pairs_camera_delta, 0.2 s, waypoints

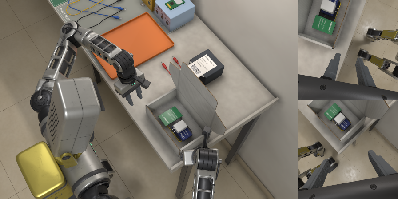R 162 190 1260, -2 8 100, 100 -5 2, 86. L -55 -2 1424, 17 62 76, -75 59 -31, 35. Base. Camera 1450, 0 -48 -88

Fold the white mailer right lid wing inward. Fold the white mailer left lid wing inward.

R: position x=+20 y=-26 z=+14 rotation rx=-3.1 ry=-2.3 rz=-6.2 grip=-7 | L: position x=+30 y=-31 z=+5 rotation rx=-0.5 ry=-0.1 rz=-0.9 | base forward=+0 left=+0 turn_left=+0.0
